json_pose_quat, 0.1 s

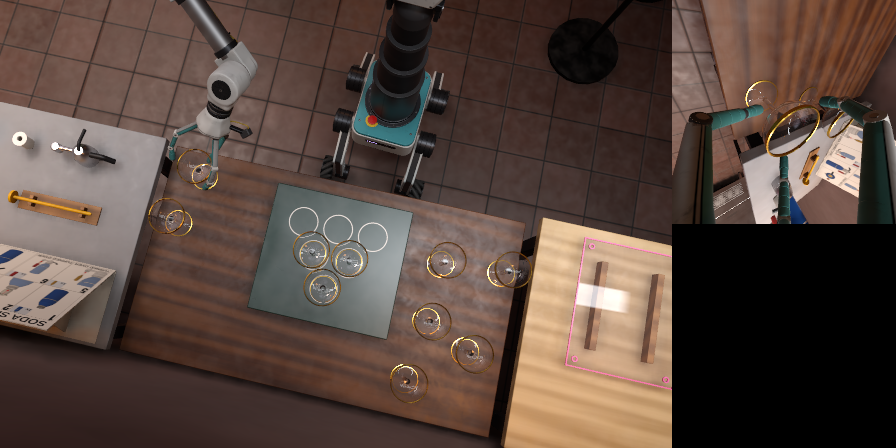R 507 -438 95, 55 -27 -79, 71 -34 61, 105, tips 0 -42 199, 58 33 200, -58 34 199. Base. Camera 778 32 1517, -16 -5 -99, -28 96 -1
{"arm": {"position": [0.507, -0.438, 0.095], "rotation": [0.276, 0.802, 0.502, 0.172], "gripper": 0.105, "thumb": [0.000, -0.042, 0.199], "index": [0.058, 0.033, 0.200], "middle": [-0.058, 0.034, 0.199]}, "base": [0.000, 0.000, 0.000]}

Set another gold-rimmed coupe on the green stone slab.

{"arm": {"gripper": 0.095, "thumb": [0.000, -0.035, 0.199], "index": [0.049, 0.028, 0.201], "middle": [-0.049, 0.029, 0.200]}}
